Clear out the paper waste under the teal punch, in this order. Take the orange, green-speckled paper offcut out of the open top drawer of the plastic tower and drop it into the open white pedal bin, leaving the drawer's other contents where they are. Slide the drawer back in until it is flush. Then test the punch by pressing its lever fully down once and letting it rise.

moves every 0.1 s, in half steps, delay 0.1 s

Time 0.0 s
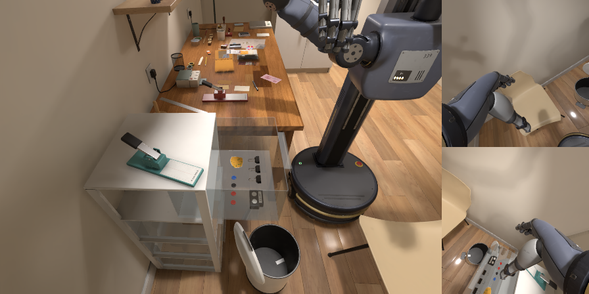C545 R555543370500600500493500400096t515488623i521606624m504606625r487607622l472604602e541538459 L644558356500600500506500600096t515512623i521394624m504394625r487393622l472396602e725528382

hold
Rm500498500
Ri498500500m500481499r500489501l500498501
Ri496500500m500456485r500458494l502476507
Ri495500500m502445462r502437467l506446496
Rm502459456r503449447l507439468
Ri498500500m502483469r502477457l505462455
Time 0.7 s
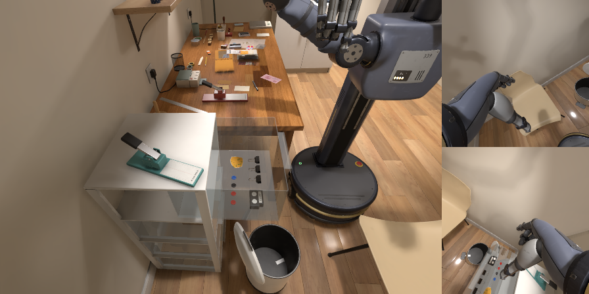C545 R555543370500600500494500400076t515488623i517605624m505552599r488550602l476562606e541538459 L644558356500600500506500600096t515512623i521394624m504394625r487393622l472396602e725528382

Rm501496487l501489465
Rm500499494l500500486
Rt500501500i500499500m500500496r500501495l500501493 L500500500
R498508501500502500500t500509501i500491501m500500497
R494522505501508502500t500513501i500489501
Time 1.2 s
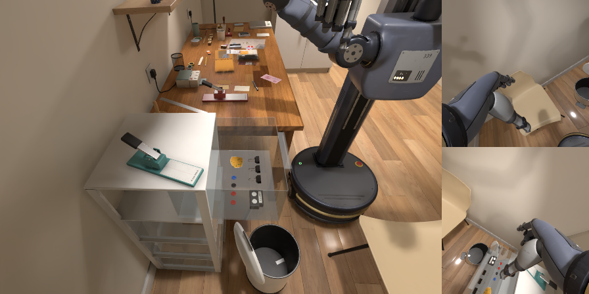C545 R555543370500600500493500400070t515489623i516604624m506544575r490540568l478539561e541538459 L644558356500600500506500600096t515512623i521394624m504394625r487393622l472396602e725528382

R486546511503516505500t500514499i500485495
R478570517504526507500t500512493i500486489
R473588519504532507500t500513486i500486483
R471596521506534508500t500511485i499496493
R468598522506536508500t500505491i500497494
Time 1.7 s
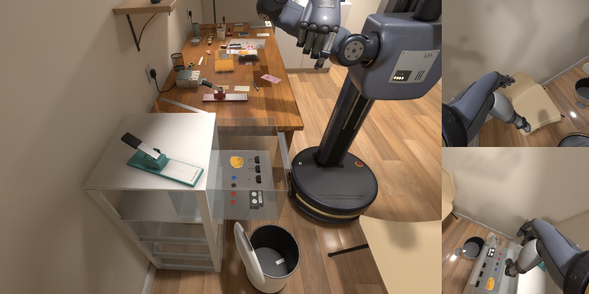C545 R549560374495600503473502404035t516512614i516579611m506544575r490540566l478539559e537546463 L644558356500600500507500600096t515512623i521394624m504394625r487393622l472396602e725528382

R468598524507536506500t500502497i500499499
R470598524507536506500t500506500i501492498m500500498r500500498l501500499
R468598524507536506500t500503499i500498499m500500499r500500499l501500500e494534521
R466596523505536504500t501507498i501494498m500500497r500500498l500500498e505508531
R467598528506536502500t500498498i500503498m500500501r500500501l500500501
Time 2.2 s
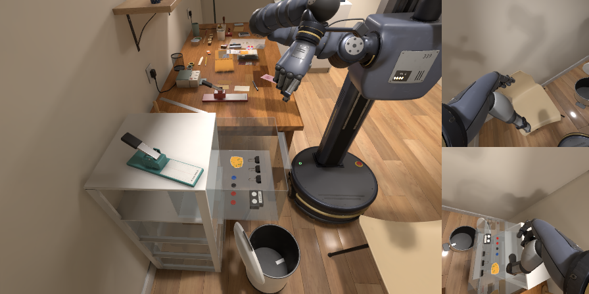C545 R540587380493599510442504419026t516519608i516575609m506544573r490540565l479539559e532561467 L644559356500600500506500600096t515512623i521394624m504394625r487393622l472396602e725528382

R467598528503538503500i500503499
R465598527501538502500
R464598529502536501500t500498500
R464596529502536501500
R464596531499538502500
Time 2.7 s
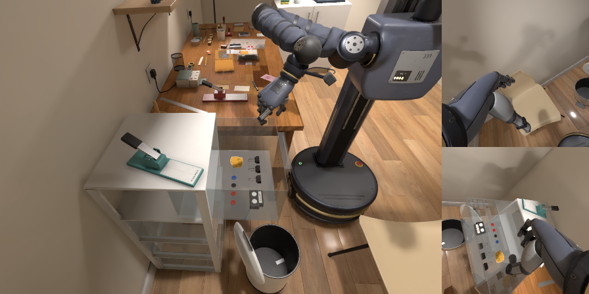C545 R531613388496599515418505443029t516516607i516577607m506544574r490540566l479539560e534558474 L644558356500600500506500600096t515512623i521394624m504394625r487393622l472396602e725528382

R464596531499538502500
R463594533499536504500
R461594532499536504500
R461594532499536504500
R461594532499538504500
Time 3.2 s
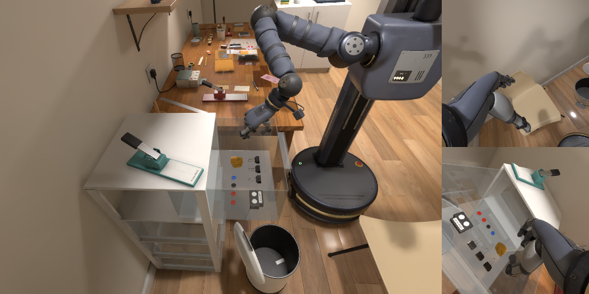C545 R520639396499599515403503475029t516516607i516577607m506544574r490540566l479539560e533559470 L644558356500600500506500600096t515512623i521394624m504394625r487393622l472396602e725528382

R461594534499538504500
R461594534501536504500
R463592533501534504500
R468588530499534504500
R475572522499528502500
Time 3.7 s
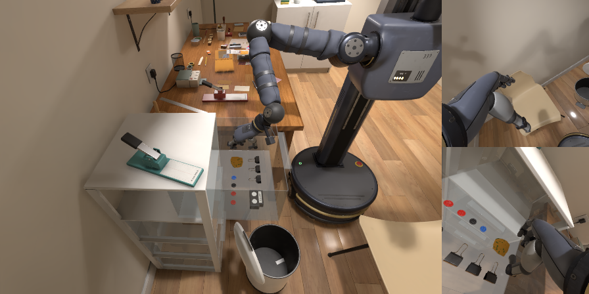C545 R510665405501599515400500508029t516516607i516577607m506544574r490540566l479539560e529568462 L644558356500600500506500600096t515512623i521394624m504394625r487393622l472396602e725528382

R483550514499518502500
R493526508499508502500
R499508504
hold
hold
